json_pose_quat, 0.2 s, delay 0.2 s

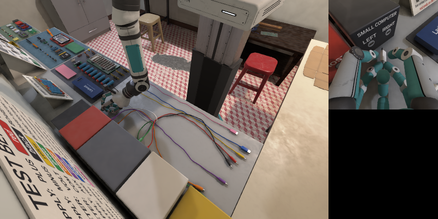R 604 -183 30, 67 -46 -58, -72 -21 -66, 23, tips 0 -29 146, 28 -9 147, 5 6 146, 12 -17 93, -8 -3 146. Base. Camera 717 393 669, -40 -44 -80, -72 70 -3
{"arm": {"position": [0.604, -0.183, 0.030], "rotation": [0.076, -0.636, 0.623, -0.449], "gripper": 0.023, "thumb": [0.000, -0.029, 0.146], "index": [0.028, -0.009, 0.147], "middle": [0.005, 0.006, 0.146], "ring": [0.012, -0.017, 0.093], "little": [-0.008, -0.003, 0.146]}, "base": [0.000, 0.000, 0.000]}

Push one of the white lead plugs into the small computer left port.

{"arm": {"position": [0.599, -0.186, 0.029], "rotation": [0.070, -0.636, 0.626, -0.446], "gripper": 0.021, "middle": [0.003, 0.005, 0.145], "little": [-0.006, -0.002, 0.145]}}
